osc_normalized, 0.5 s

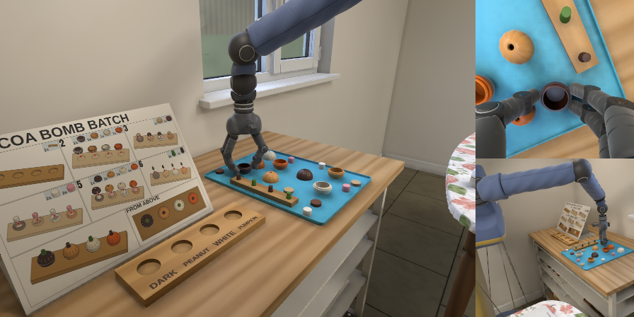R 887 -84 35, 0 -1 -100, 34 94 -1, 44, tips 0 -34 177, 15 31 179, -15 33 178. Base. Camera 173 450 415, 76 -54 -37, -58 -81 -1

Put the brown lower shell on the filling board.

[-0.122, 0.106, 0.315, 0.003, 0.000, 0.027, 0.63, 0.000, 0.021, -0.002, 0.000, -0.020, -0.005, 0.000, -0.013, -0.006, 0.000, 0.000, 0.000]
